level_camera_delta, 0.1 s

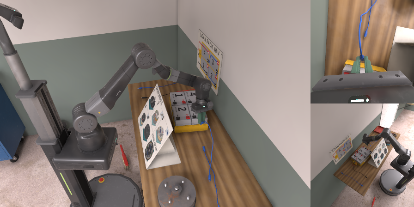R 213 887 968, 0 98 -22, -91 -9 -40, 12. Base. Camera 1013, -4 61 79, 100 6 0

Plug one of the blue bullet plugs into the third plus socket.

R509489525484498490489 B500500500
